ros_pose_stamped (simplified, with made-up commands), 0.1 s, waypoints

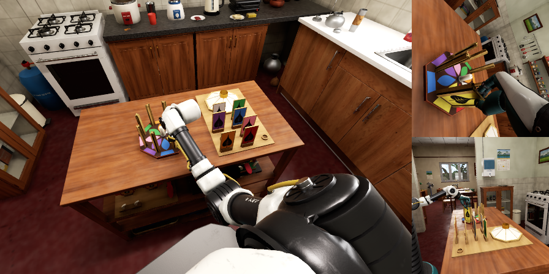R 600 -269 947, 25 -33 -91, 89 45 8, 0, tips 15 38 124, 24 53 126, 6 54 125, -10 43 56, -22 41 51. Base. Head -35 50. Camera 55 -48 1542, 52 -37 -77, -58 -82 0
pose: {position: {x: 0.6002, y: -0.2689, z: 0.9469}, orientation: {x: 0.520, y: 0.828, z: -0.075, w: 0.197}}
gripper: {position: 0.0000}
thumb: {thumb_x: 0.0151, thumb_y: 0.0382, thumb_z: 0.1239}
index: {index_x: 0.0236, index_y: 0.0526, index_z: 0.1256}
middle: {middle_x: 0.0065, middle_y: 0.0536, middle_z: 0.1252}
ring: {ring_x: -0.0099, ring_y: 0.0430, ring_z: 0.0559}
little: {little_x: -0.0217, little_y: 0.0414, little_z: 0.0511}
base: {forward: 0.0000, left: 0.0000, turn_left: 0.000}
head: {pan: -0.615, tilt: 0.874}

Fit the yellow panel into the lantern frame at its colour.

pose: {position: {x: 0.6001, y: -0.2693, z: 0.9432}, orientation: {x: 0.522, y: 0.827, z: -0.075, w: 0.195}}
thumb: {thumb_x: 0.0170, thumb_y: 0.0554, thumb_z: 0.1177}
index: {index_x: 0.0212, index_y: 0.0429, index_z: 0.1217}
middle: {middle_x: 0.0059, middle_y: 0.0467, middle_z: 0.1216}
ring: {ring_x: -0.0100, ring_y: 0.0433, ring_z: 0.0557}
little: {little_x: -0.0209, little_y: 0.0406, little_z: 0.0520}
base: {forward: -0.0005, left: -0.0001, turn_left: 0.001}
head: {pan: -0.608, tilt: 0.873}
